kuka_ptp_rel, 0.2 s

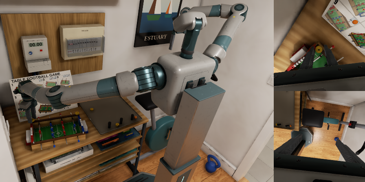R joints -15 131 22 117 127 -75 35, 462 -386 1377, 0 0 -100, 0 -100 0, 128. L joints 53 54 -58 45 75 -75 -145, 614 670 924, 1 0 -100, 73 -68 1, 35. Torso joints 916. Base. Camera -569 806 1903, 65 -54 -53, -57 -81 14

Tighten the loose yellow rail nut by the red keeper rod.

L: PTP_REL {A1 -0.47, A2 -0.48, A3 1.83, A4 -0.65, A5 -0.99, A6 -0.88, A7 21.83}
